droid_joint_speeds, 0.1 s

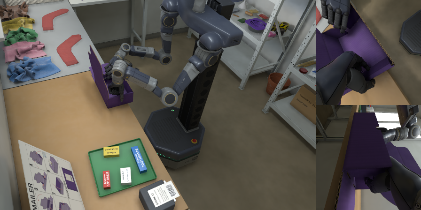R joints 28 2 -18 101 67 -55 -118, 538 -132 43, 86 9 -51, 12 93 36, 0, tips 16 48 120, 23 59 121, 6 44 75, -10 40 66, -21 39 60. L joints 7 53 -37 72 43 -107 -54, 518 84 45, 1 40 -91, -1 91 40, 13, tips 16 -28 124, 15 -69 125, 6 -43 71, -10 -40 63, -21 -39 57. Torso joints 532. Base. Camera 884 1059 1087, -38 -59 -72, -89 45 10

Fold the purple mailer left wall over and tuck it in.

[0.00, 0.00, 0.00, 0.00, 0.00, 0.00, 0.00, 1.00, 0.000, 0.000, 0.000, 0.000, 0.000, 0.000, 0.000, 0.000, 0.000, 0.000, 0.000, 0.000, 0.000, 0.000, 0.000, 0.09, -0.07, 0.18, 0.11, 0.20, 0.02, -0.07, 1.00, 0.010, -0.092, -0.041, 0.009, 0.092, -0.040, 0.001, 0.000, -0.024, 0.000, 0.000, -0.014, 0.000, -0.010, -0.003, 0.000, 0.000, 0.000, 0.00]
